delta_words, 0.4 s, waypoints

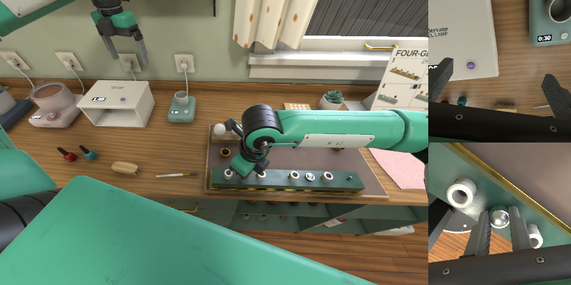R 95 444 222, 1 100 0, 71 -1 71, 22. L -281 247 549, 0 100 0, 95 0 -32, 110. Base. Camera 1366, 0 79 61, 100 0 0

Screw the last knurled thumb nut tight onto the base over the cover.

R down 3 away 1 tipaway 1 cw 56 close 22 L right 0 tipaway 0 B500500500
